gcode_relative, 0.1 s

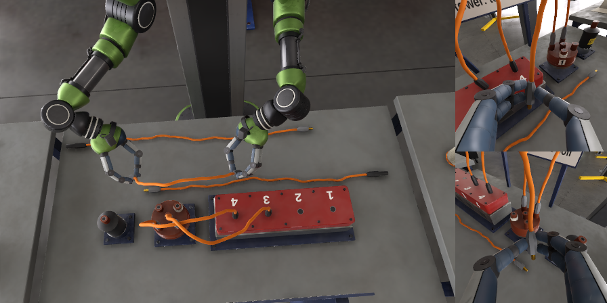R 447 -232 184, 69 42 -58, 61 -78 16, 11, tips 0 -13 144, 12 15 146, -12 15 146. L 449 53 168, 72 -41 -57, -60 -78 -19, 10, tips 0 13 143, 12 -15 146, -12 -15 145. Base. Camera 780 28 1040, -41 0 -91, 6 100 -3

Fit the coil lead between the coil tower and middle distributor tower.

T1 G91 G1 X10.5 Y-9.3 Z3.3 A2.3 B-2.4 C-2.0 S0.0
T2 G91 G1 X9.8 Y-22.9 Z2.0 A-2.7 B-2.3 C1.4 S0.0
